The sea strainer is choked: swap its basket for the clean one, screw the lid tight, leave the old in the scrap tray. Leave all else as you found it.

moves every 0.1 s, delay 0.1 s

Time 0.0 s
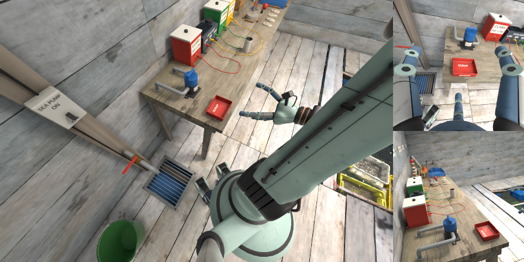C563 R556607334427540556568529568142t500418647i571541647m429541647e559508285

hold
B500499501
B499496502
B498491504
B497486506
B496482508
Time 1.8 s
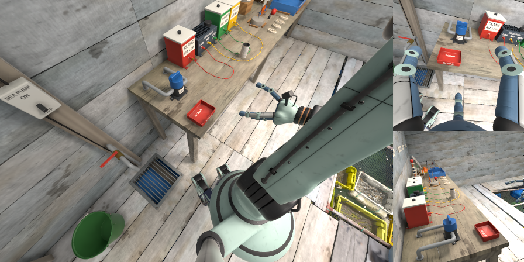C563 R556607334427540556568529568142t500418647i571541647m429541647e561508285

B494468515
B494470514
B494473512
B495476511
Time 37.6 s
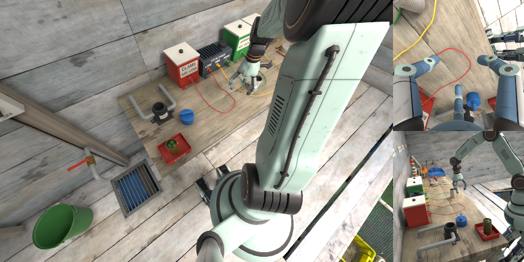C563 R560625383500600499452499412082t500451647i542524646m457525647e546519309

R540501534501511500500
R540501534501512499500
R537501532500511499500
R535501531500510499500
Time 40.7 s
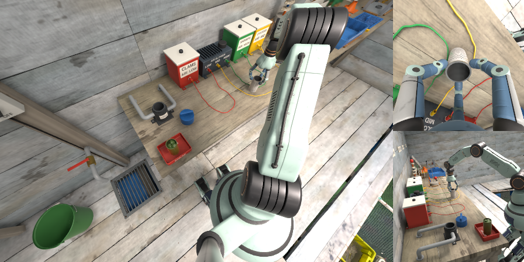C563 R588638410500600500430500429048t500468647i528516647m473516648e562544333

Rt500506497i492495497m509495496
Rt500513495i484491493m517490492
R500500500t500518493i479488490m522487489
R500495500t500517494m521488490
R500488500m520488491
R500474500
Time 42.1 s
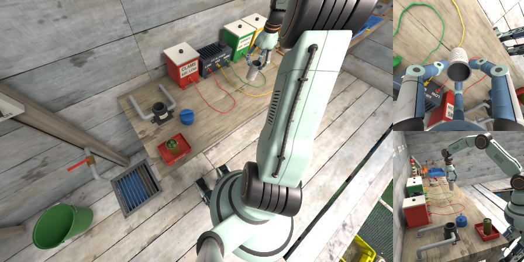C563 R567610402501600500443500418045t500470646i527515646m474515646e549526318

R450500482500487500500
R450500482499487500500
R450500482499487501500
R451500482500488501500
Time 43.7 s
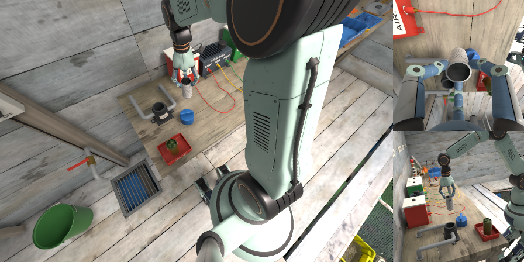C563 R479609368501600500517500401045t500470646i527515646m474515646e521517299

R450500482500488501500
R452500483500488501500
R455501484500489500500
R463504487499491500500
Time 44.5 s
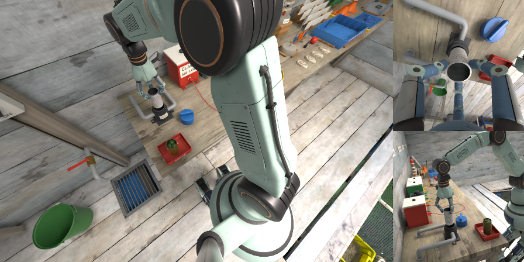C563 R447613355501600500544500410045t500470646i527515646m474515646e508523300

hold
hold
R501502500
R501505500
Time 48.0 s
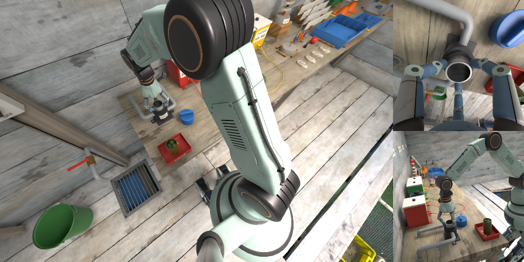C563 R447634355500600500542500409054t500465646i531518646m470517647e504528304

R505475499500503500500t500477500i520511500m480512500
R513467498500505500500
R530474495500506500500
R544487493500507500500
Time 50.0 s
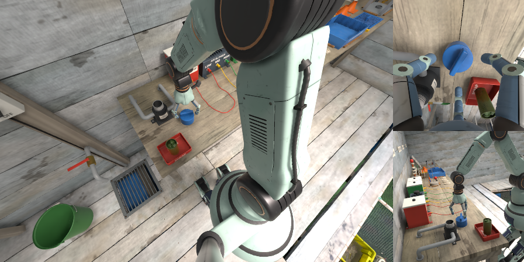C563 R483641351501600500524500403095t500445646i547527646m451528647e519518300

R500529501t500501500m504498500
R500525500t500503500
R500521500t500501500i496498500m503498500
R500515500t500506500i490494499m509494499
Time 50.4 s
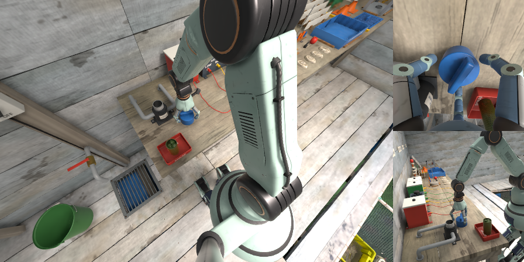C563 R483653351501600500523500403089t500447646i545526646m455526647e516523306

R500509500t500501500i500500501m499500500
Ri503502500m498501500
hold
hold
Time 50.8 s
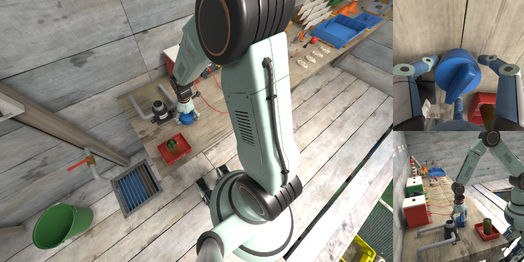C563 R483655351501600500523500403087t500448646i545526646m456525647e515524307

hold
Rt500505500i495497500m504498500
Ri495497500
Rt500505500m504498500
Rt500505500i496498500m504498500
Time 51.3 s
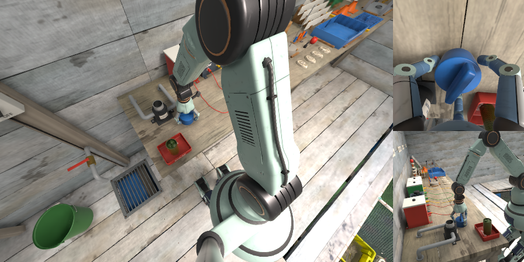C563 R483655351501600500523500403078t500453646i541523646m459524647e515524307

Rt500505500i496498500m504497500
Rt500499500i499500500m501500500
Rt500508499i489493498m511493498
Rt500518496i478487494m522487494
R500499500t500526493i470482489m531482489
R500495500i471483490
R500488500500499500500t500524494m529483490
R500474500500498500500m529482490
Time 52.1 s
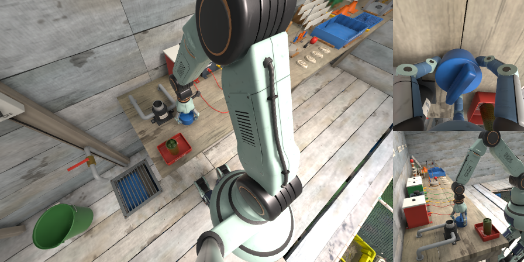C563 R483654351501600500524500403073t500456646i538522646m462523646e516523306

R500460500500496500500
R499450500500495500500
R496447501499495500500
R485450502499494500500
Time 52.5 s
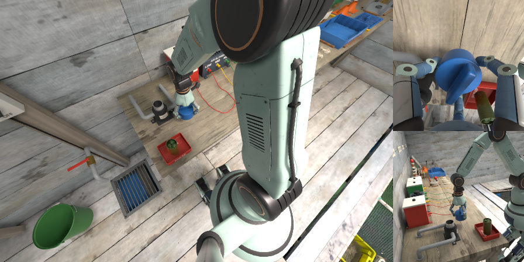C563 R483635351500600500530500404073t500456646i538522646m462523646e522515296

R473456504500493500500
R461469506500492500500
R452484507499492500500
R448495508500492500500
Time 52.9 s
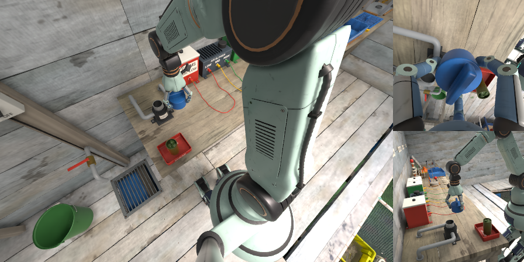C563 R469619353500600500540500408073t500456646i538522646m462523646e518516295

R450502508500493500500
R460511505500495500500
R473519504500496501500
R486524502
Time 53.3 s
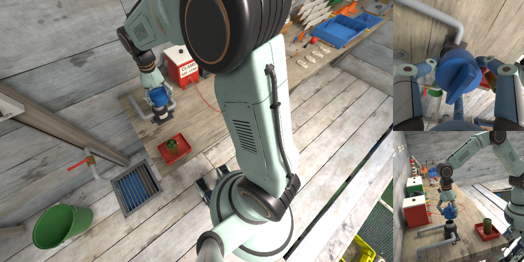C563 R450621355501600500549499413073t500456646i538522646m462523646e507524301

R495525501
R499518500
R500509500
R500503500
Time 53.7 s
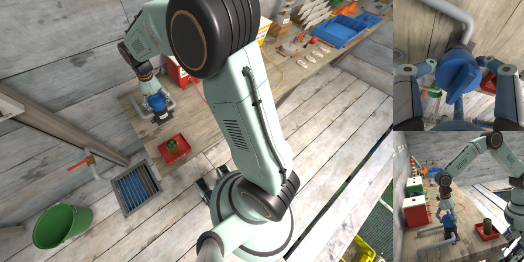C563 R447630355500600500550500413073t500456646i538522646m462523646e505527304

R500501500
hold
Ri471484490m528481490
hold
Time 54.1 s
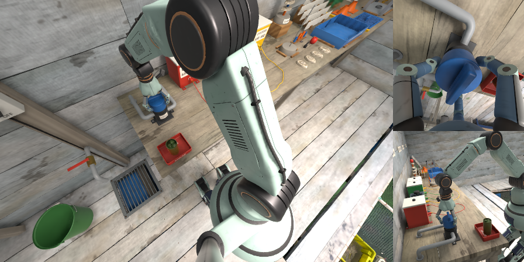C563 R447631355500600500550500413073t500456646i538522646m462523646e505527304

R501502500
R501504500
R500506500
R500507500
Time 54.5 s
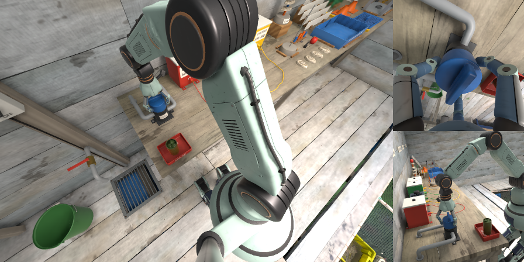C563 R447632355500600500550500413073t500455646i538522646m461522646e504528304

R500506500
R500504500
hold
hold
R500503500500507500500
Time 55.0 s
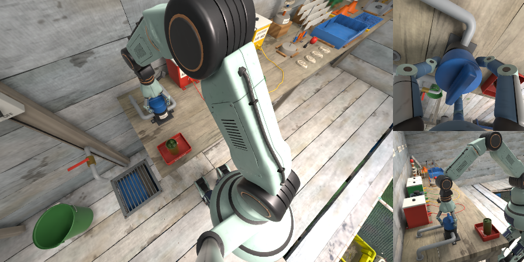C563 R447634355500600500550500413073t500456646i538522646m461522646e504528304

R500503500500517500500
R500503500500529500500
R500503500500540500500
R500503500501547500500i472483491
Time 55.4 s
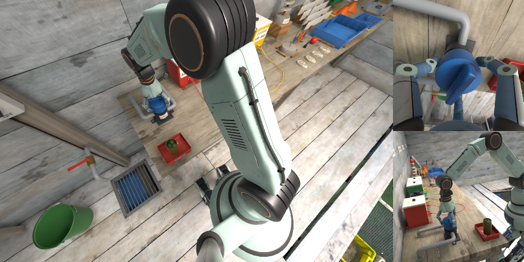C563 R447634355500600500519500402073t500456646i538522646m461522646e504528304

R500503500501550499500
R499503500500552500500
R500503500501552500500
R500503500501551500500
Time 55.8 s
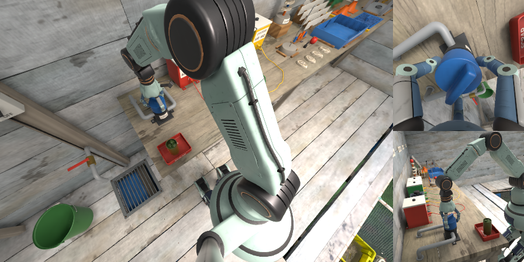C563 R447634355500600500447499415073t500455646i538522646m462522646e504528304

R499503500501553500500
R500502500501552500500
R500500500501552499500
R499499500501552499500
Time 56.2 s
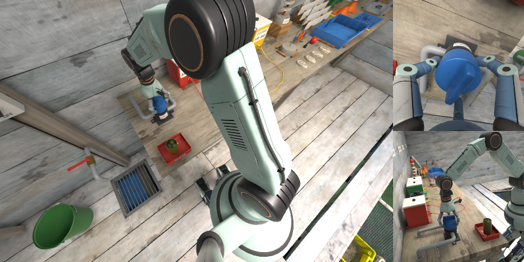C563 R447634355500600500403500478073t500455646i538522646m461522646e504528304

R499498500501551500500
R500497500501545500500
R500497500501537499500
R500497500501521499500
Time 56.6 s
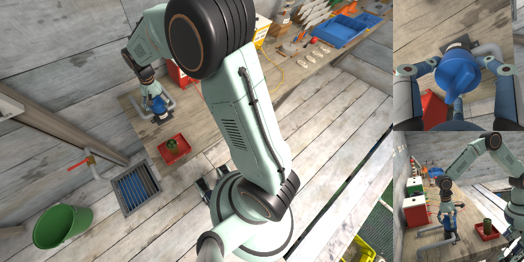C563 R447634355500600499412500547073t500455646i538522646m461522646e504528304

hold
hold
R500500500500500500500
hold
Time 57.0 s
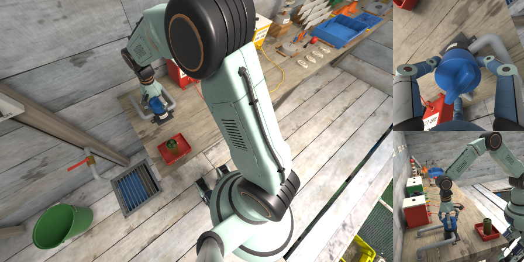C563 R447634355499600500418500557073t500455646i538521646m461522646e504528304

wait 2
Rt500521495i477486493m525485492
R500498500t500509499i490494498m511493498
R500497500t500499500i501500500m499500500
R500497500501500499500t500497500i502501500m498501500
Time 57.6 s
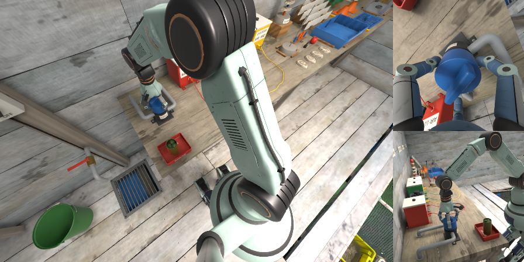C563 R447634355499600499418500557075t500454647i539522646m460522647e504528304

R500497500t500496500i504502500m496502500
Rt500493500i507504500m494504500
hold
Rt500497500
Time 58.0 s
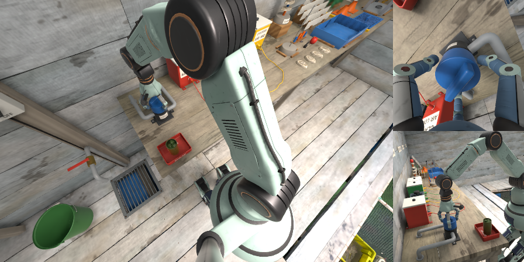C563 R447633355500600500418500557088t500447647i545525646m455525647e504528304

Ri501501500m499501500
Rt500501500
R500499500
R500496500
R500492500
R501483500
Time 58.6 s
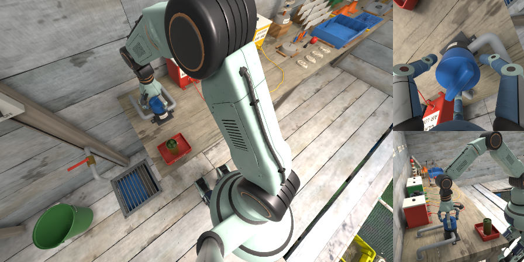C563 R447632355500600500418500557090t500447647i546526646m454526647e505527304

R500475500
R493480490
R485492478
R495500481
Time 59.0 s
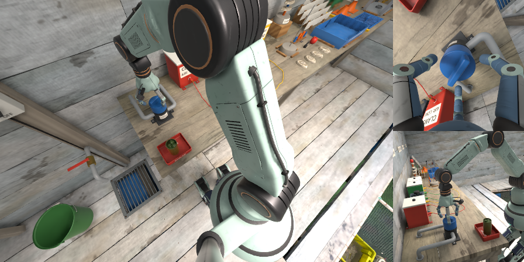C563 R445623352500600500418500557090t500447647i546526646m454526647e505525300

R514501493
R523500494
R521500487
R513501479
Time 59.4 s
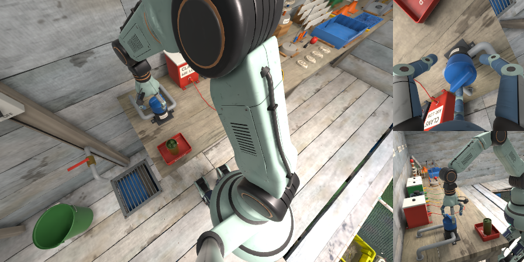C563 R450624347500600500418500557091t500447647i546526646m454529647e510520296

R504501475m500496500
R493501476
R484500481m503496500
R477501490m505497500
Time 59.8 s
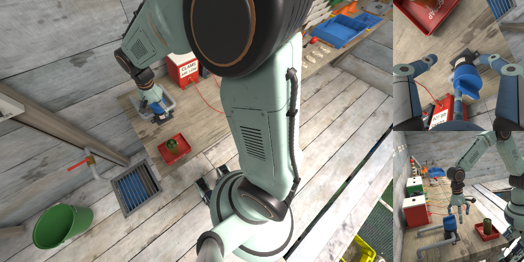C563 R451624337500600500418500557092t500447647i546526646m450527646e511518292

R474501499m506498500
R476501509m506500500
R482501519
R492501525m501504500
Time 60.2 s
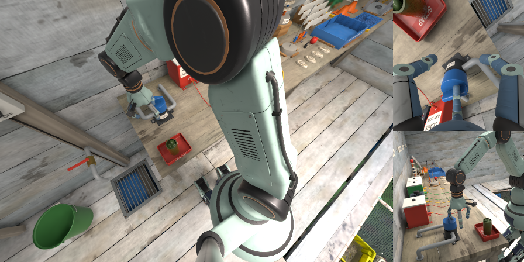C563 R441624338500600500418500558087t500447647i546526646m456520646e505523296

R502502526m500506500
R512501521m498506500
R520501515m496505500
R524500505m494503501
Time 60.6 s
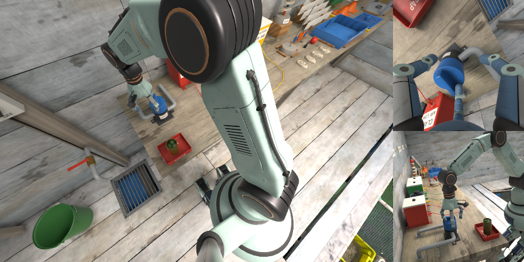C563 R443624348500600500418500557087t500447647i546526646m459527646e506524299

R526500496m494502501
R521500486m495500500
R513501479
R503501475m499496500
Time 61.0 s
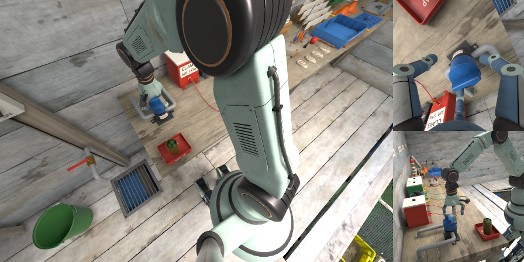C563 R452625345500600500418499557093t500447647i546526646m453532647e511519295

R493500476m501495500
R484500481m503493500
R477501489m505494500
R475501500m507496500
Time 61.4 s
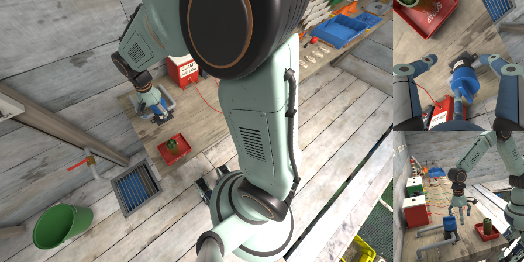C563 R448625336500600500418500557093t500447647i546526646m448526646e509519293

R476501509m507498500
R482501519
R490501525m502503501
R502501526m500505501
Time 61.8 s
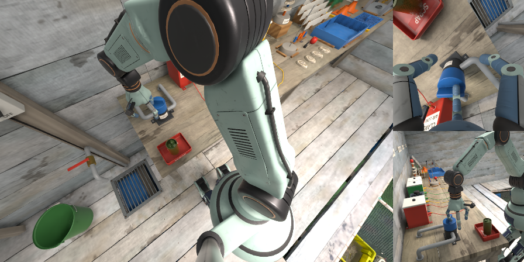C563 R440625341500600500418500558086t500447647i546526646m457520646e503524297

R512501523m498506501
R521501515m497506500
R525501506m496504500
R524501495m495502500
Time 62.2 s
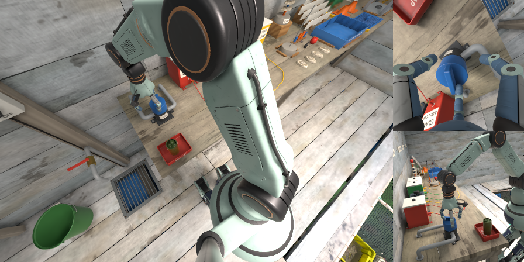C563 R446626349500600500418500557088t500447647i546526646m458528647e507523299

R521500486m495501500
R513500479m496499500
R504500474m498497500
R495499477m501495500
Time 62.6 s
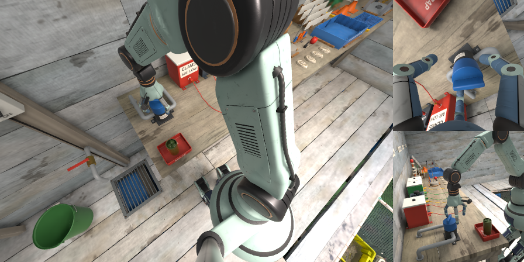C563 R453626342500600500418499557094t500447647i546526646m451533647e512518294

R488497482m503493500
R489490489m505494500
R495481497m507496500
R498482515m506498500
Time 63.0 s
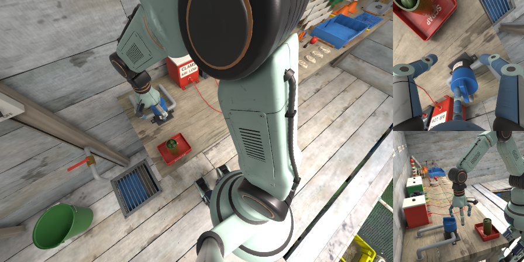C563 R449623335500600500418500557091t500447647i546526646m451525647e512517291

R497489534m503501500
R496498543m500502500
R497506542
R498518528
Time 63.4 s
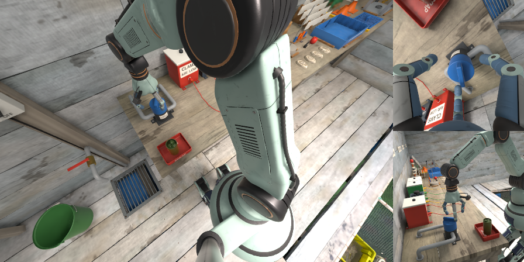C563 R448619350500600500418500557089t500447647i546526646m455526647e508523299

R499529512
R500533503
R500531500
R500522500
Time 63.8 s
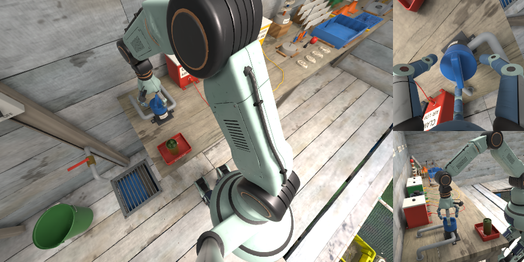C563 R447631355500600500418500557090t500447647i546526646m454526647e504528304

R500513500500500500500
R500506500
hold
hold
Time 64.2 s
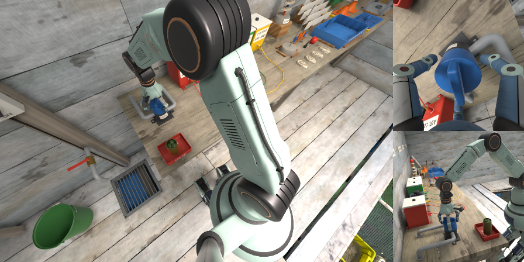C563 R447636355500600500418500557090t500447647i546526646m454526647e503530305

R500500499500501500500t500504500i496498500m503498500
Rt500505500i495497500m505498500
R500500500500503500500t500505500
R500500501500508500500t500505500i496497500m504498500
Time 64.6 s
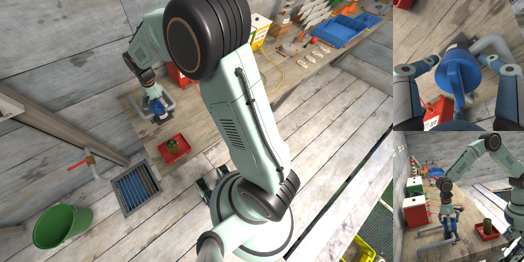C563 R447636355500600500420500559081t500451647i542524646m458525647e503529305

R500500500500520500500t500505500i495497500m504497500
R500500500501532500500t500501500m504497500
R500500500501540500500t500499500i500501500m500499500
R500500500501542500500t500509498i489495498m511493498
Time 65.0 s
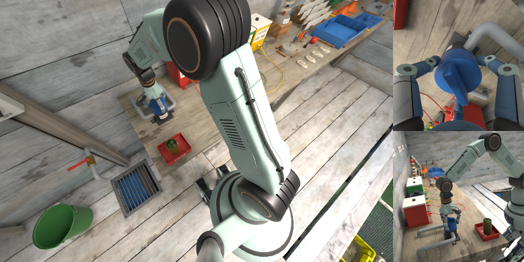C563 R447637355500600500452500588077t500453647i540522646m460523647e503529305

R500500500501539500500t500519496i478488495m522487494
R500500500500533500500t500526494i469483490m531482489
R500500500500524500500
R500500500501517500500
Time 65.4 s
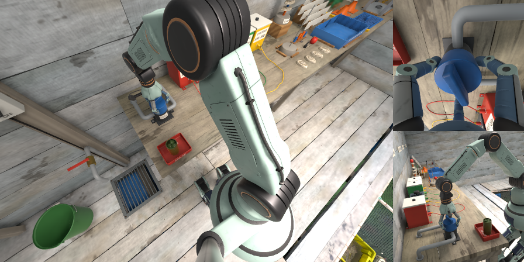C563 R447637355500600500500500600073t500455646i538521646m462523646e503530305

R500499500501514500500
R500499500500513500500m529481489
R500500500500514500500
R500500500501514500500
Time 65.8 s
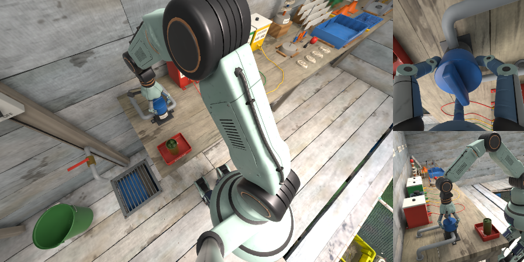C563 R447637355500600500520500598072t500456646i539521646m463524646e503530305

R500499500501514500500
R499499500500514500500i469485490m528480490
R499500500500511500500
R499500500501507500500
